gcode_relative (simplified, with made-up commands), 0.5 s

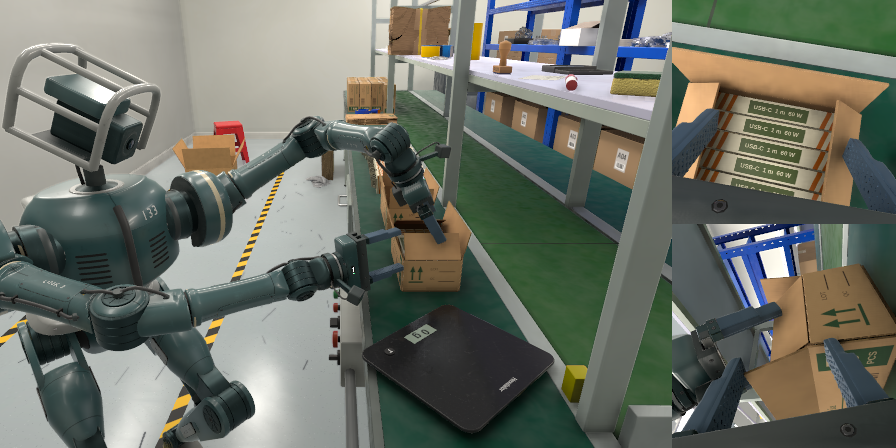R 501 387 847, 35 93 10, 8 8 -99, 69. L 513 504 880, 26 46 -85, 69 -70 -17, 110. Camera 1005 -286 1241, -66 66 -37, 71 71 0

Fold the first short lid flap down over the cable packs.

T1 G91 G1 X0.3 Y0.0 Z0.0 A0.0 B0.0 C0.0 S68.0
T2 G91 G1 X-16.5 Y16.3 Z-34.7 A-5.7 B-5.7 C0.2 S110.0
